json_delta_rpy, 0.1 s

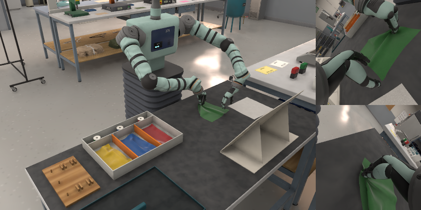R 349 90 18, -1 0 -100, -1 100 0, 0, tips 12 41 104, 19 38 104, 4 45 107. L 497 165 45, -1 6 -100, 2 100 6, 59, tips 12 -3 104, 18 -75 105, 4 -75 105. Base. Camera 1298 -1072 856, -66 56 -50, 65 76 0

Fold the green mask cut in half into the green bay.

{"left": {"position": {"x": 0.4, "y": -2.2, "z": -0.4}, "rotation": {"roll": -0.2, "pitch": -0.1, "yaw": 0.2}, "grip": 0.74}}
